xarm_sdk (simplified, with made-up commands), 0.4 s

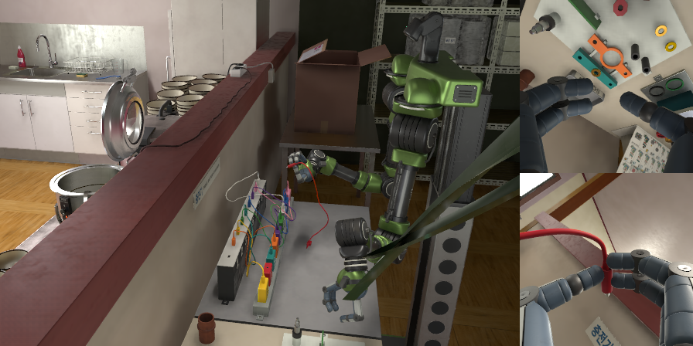R 469 34 429, 40 76 51, 24 -63 74, 3, tips 0 -11 126, 12 9 130, -12 10 130. L 282 631 233, 31 10 -95, -65 75 -13, 26, tips 0 22 130, 12 -21 131, -12 -21 131. Base. Camera 321 1699 1097, 15 -91 -39, -99 -17 1
right.set_servo_cartesian([468.6, 34.2, 428.5, 55.3, -25.6, 168.6])
right.set_gripper_position(22)
right.move_thumb(0.0, -10.8, 126.3)
right.move_index(11.5, 8.8, 129.8)
right.move_middle(-11.5, 10.4, 130.1)
left.set_servo_cartesian([282.1, 631.1, 233.0, -172.1, 17.2, -136.9])
left.set_gripper_position(175)
left.move_thumb(0.0, 22.1, 129.5)
left.move_index(11.5, -21.0, 130.5)
left.move_middle(-11.5, -21.0, 130.7)
base.move(0.0, 0.0, 0.0)

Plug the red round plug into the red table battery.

right.set_servo_cartesian([492.5, 112.7, 333.4, 48.9, -45.7, 169.9])
right.set_gripper_position(0)
right.move_thumb(0.0, 0.0, 119.7)
right.move_index(11.5, -1.3, 123.9)
right.move_middle(-11.5, -0.6, 124.0)
left.set_servo_cartesian([282.1, 631.2, 232.9, -172.1, 17.1, -137.0])
left.move_thumb(0.0, 22.7, 130.1)
left.move_index(11.5, -21.5, 130.8)
left.move_middle(-11.5, -20.4, 130.5)
base.move(-0.1, -0.1, 0.0)
